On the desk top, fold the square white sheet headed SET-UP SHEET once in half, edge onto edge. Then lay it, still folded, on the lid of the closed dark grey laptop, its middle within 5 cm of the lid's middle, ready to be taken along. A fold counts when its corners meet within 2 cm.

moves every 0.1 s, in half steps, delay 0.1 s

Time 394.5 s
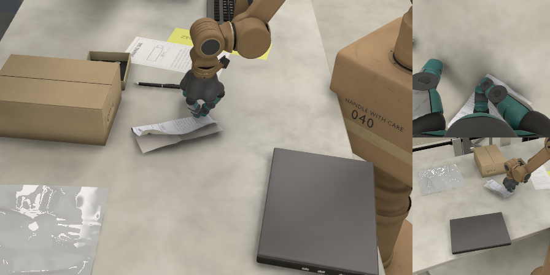C539 R507726553496600509544510411043t500423620i508505619m492505619e580602564

Rm499501501
Rm498501501
hold
Rm498501501
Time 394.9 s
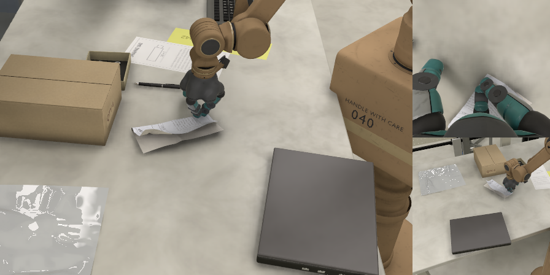C539 R507726553496600509544510411043t500423620i508505619m492505619e579602564

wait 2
R498482500
R494458498
R485434491
R477424481
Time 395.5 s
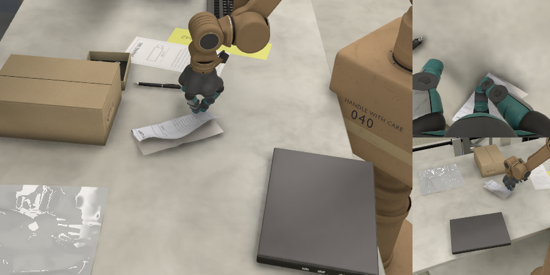C539 R506719553496599509544510411044t500423620i509505620m491505619e583598565

R466428472
R460438467
R462448468
R470458474
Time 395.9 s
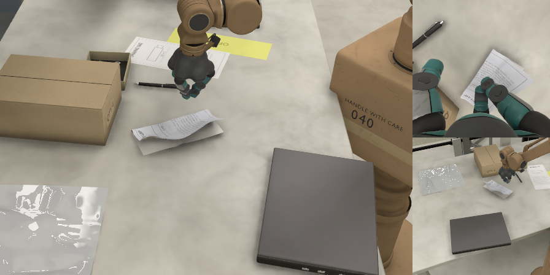C539 R498705546496599509544510411044t500423620i509505620m491505620e585595564

R483476485
hold
hold
hold
Rt500494499
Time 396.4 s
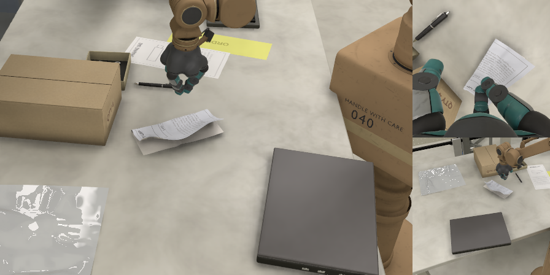C539 R496702544496599509544510411045t500423620i509505620m491505620e586595563

hold
hold
hold
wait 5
R525508488496500498500
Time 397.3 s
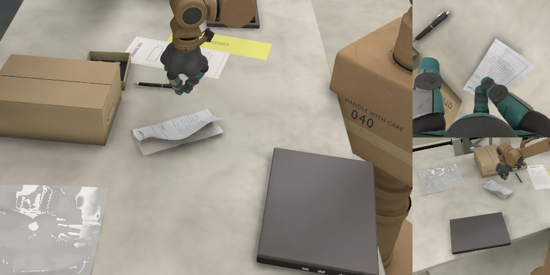C539 R496702544496599509544510411049t500418619i509505620m491505620e586595563

R553520476490500497500
R570528467488500495500
R574532467487500493500
R562544468489500493500
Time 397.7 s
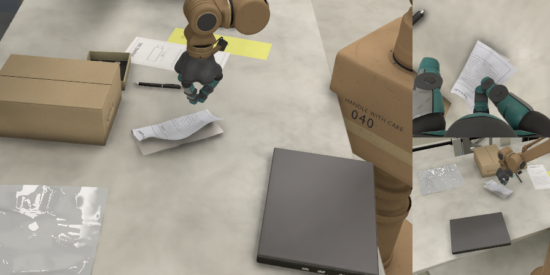C539 R509708539499600502544502410049t500418619i509505620m491505620e589593562

R548558471492500495500
R528570476
R517572483
R507558489
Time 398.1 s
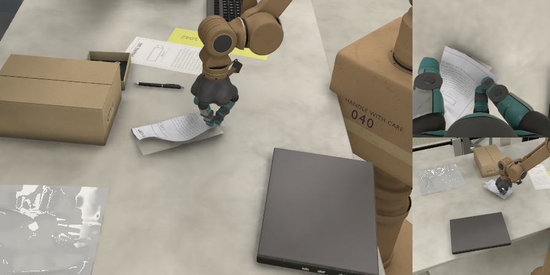C539 R516721534501600498544498410049t500418619i509505620m491505620e585598558

R504542496
R502522500
R500506500
hold
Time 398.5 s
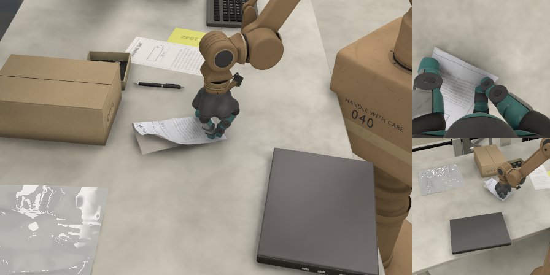C539 R516726533501600498544498410048t500417619i509505619m491505619e582601557

Rm498501501
Ri502501501
hold
Rt500502500
Rt500503500
Rt500505500
Rt500509501
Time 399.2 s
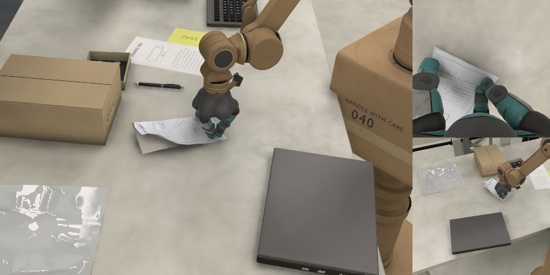C539 R516726533501600498544498410046t500419619i508505619m492505619e582601557

Rt500512501
Rt500514501
Rt500512500
hold
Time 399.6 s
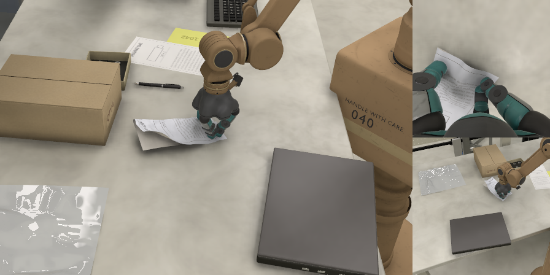C539 R516726533501600498544498410039t500431619i509505619m492505619e582601557

hold
hold
hold
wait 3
R498500500
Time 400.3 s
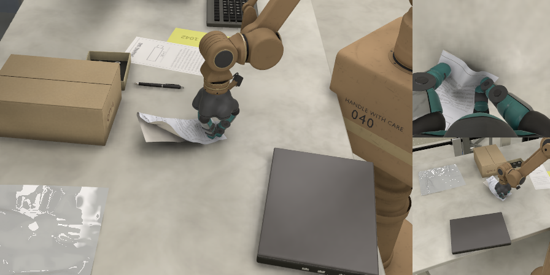C539 R516726533501600498544498410036t500435619i509505619m491505619e582601557

R498496500
R500488500
R500476500
R500456500
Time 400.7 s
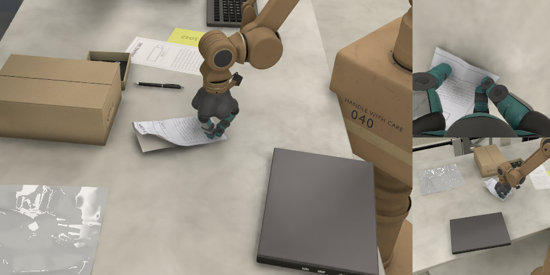C539 R516725533501600498544498410036t500437619i510506620m490505620e583601557

R498436500
R484422497
R465418492
R437436486
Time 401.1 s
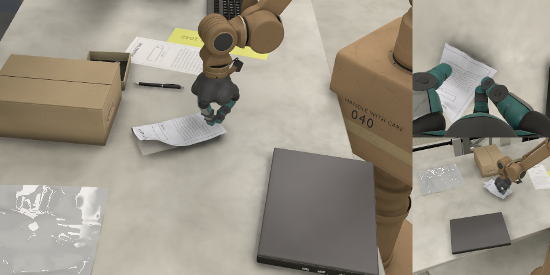C539 R515713533501600498544498410036t500437619i510506620m490506620e588594559

R419456481
R418472479
R435478482
R463486490
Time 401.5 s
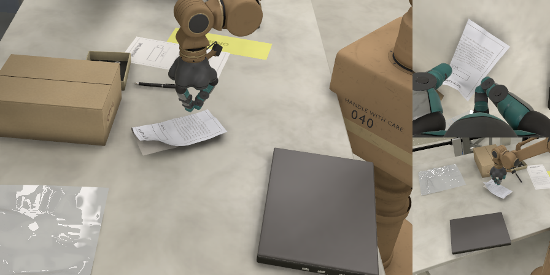C539 R499703529502600498544498410036t500437619i510506620m490506620e585598559

hold
R498500500
hold
hold
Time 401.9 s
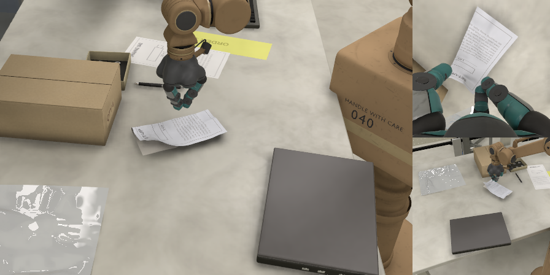C539 R496701528501600498544498410036t500437619i510506620m490506620e584599559

hold
R477512487
R454526473
R435536462
R433540460498500500500
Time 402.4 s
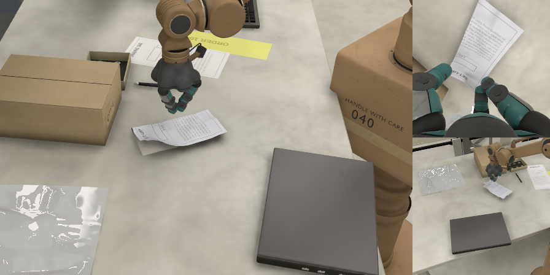C539 R491704525501600498544498410036t500437619i510506620m490506620e581604557

R439548464
R450558467
R470566474
R489570481
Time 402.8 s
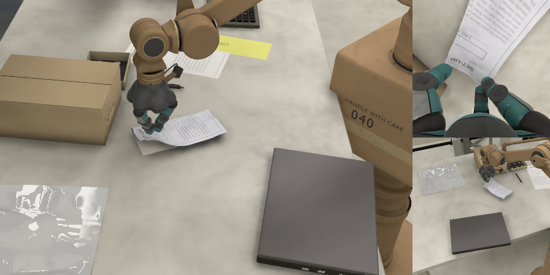C539 R478716517502600498544497410036t500437619i510506620m490506620e571625552

R501558488
R502540494
R502520496
hold
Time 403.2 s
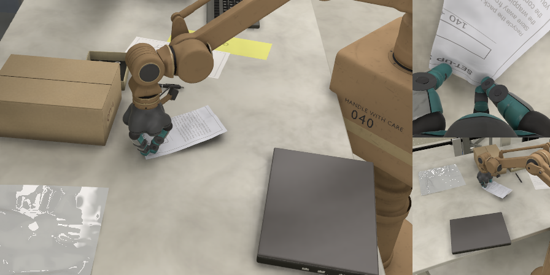C539 R477726514501600497544497410036t500437619i510506620m490506620e569631550

R500506500
hold
Rm499500500
Rm501500500
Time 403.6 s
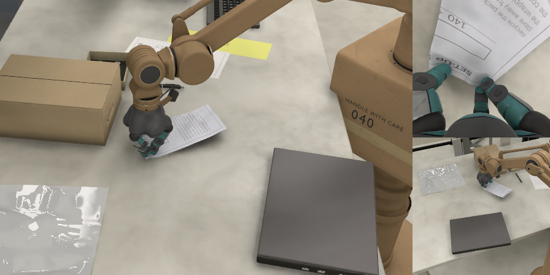C539 R478726514501600498544498410036t500436619i509505620m491505620e569631550

hold
Rm499500501
hold
Rm501500500
Rt500512501
